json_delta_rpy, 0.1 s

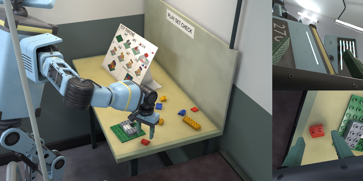R 242 -651 57, -1 0 -100, -16 99 0, 54. L 233 109 240, -4 -82 57, 63 42 65, 110. Base. Camera -590 -1353 987, 62 57 -54, 67 -74 0

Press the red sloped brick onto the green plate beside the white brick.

{"right": {"position": {"x": 0.6, "y": -0.7, "z": -7.0}, "rotation": {"roll": 0.0, "pitch": 0.0, "yaw": -0.5}}}
